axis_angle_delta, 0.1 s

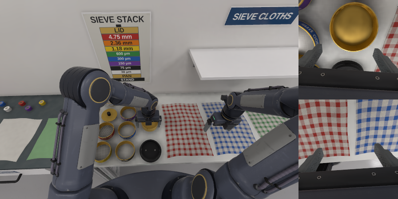R 329 -391 133, 0 0 -100, -8 -100 0, 110. L 426 -48 65, 0 0 -100, -8 -100 0, 110. Base. Head -6 50. Camera 49 -10 751, 64 -7 -77, -11 -99 0

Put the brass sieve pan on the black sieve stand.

right position: 0.0 0.0 0.0
left position: 1.9 -0.6 -0.4
